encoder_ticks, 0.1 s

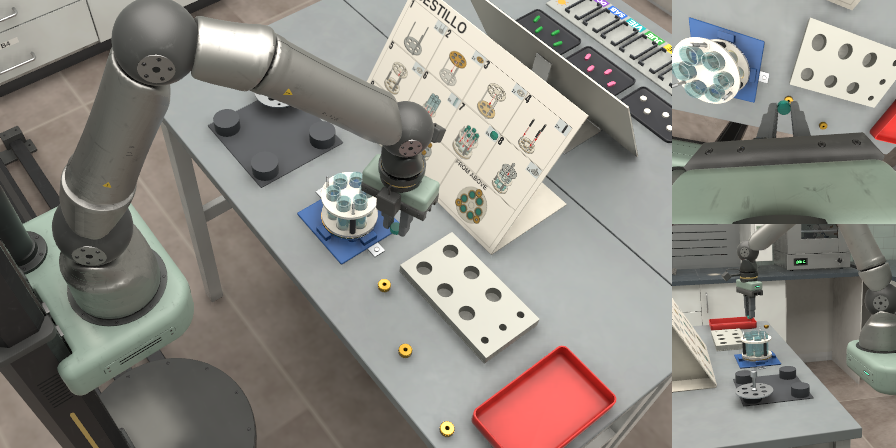R joints 32 19 3 109 -1 52 -49, 447 -231 986, 0 -1 -100, 35 -94 1, 18. Torso joints 505. Base. Camera -67 -767 2004, 35 47 -81, 81 -59 0
2410,2265,2080,3289,2031,2635,1493,18,505,0,0,2048

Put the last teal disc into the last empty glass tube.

2358,2232,2096,3297,2030,2662,1560,14,505,0,0,2048
